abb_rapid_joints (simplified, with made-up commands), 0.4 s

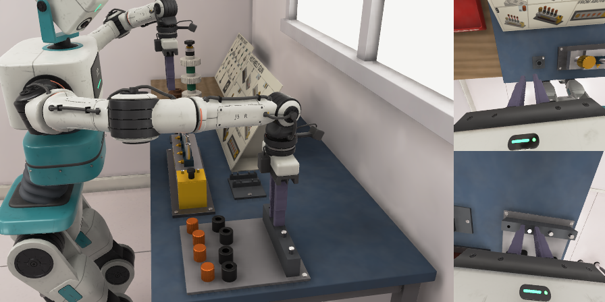R joints 106 50 -114 71 104 -83 19, 548 -392 60, 0 0 -100, -1 -100 0, 25. L joints 113 66 -88 121 -70 105 -119, 353 284 180, 0 0 -100, 7 -100 0, 21. Torso joints 332. Base. Camera 294 -1216 627, 15 89 -43, 99 -17 -1
T_ROB_R: MoveAbsJ [106.2,49.8,-113.7,70.9,103.5,-82.8,18.5], v10, fine, tool0;
T_ROB_R: g_MoveTo 25.1;
T_ROB_L: MoveAbsJ [112.7,66.3,-87.6,120.8,-69.8,104.8,-118.9], v10, fine, tool0;
T_ROB_L: g_MoveTo 20.6;
Set_torso [331.9];
Set_base [0.0,0.0,0.0];

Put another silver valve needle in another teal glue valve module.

T_ROB_R: MoveAbsJ [106.4,49.8,-113.6,70.9,103.5,-83.0,18.5], v10, fine, tool0;
T_ROB_R: g_MoveTo 0.0;
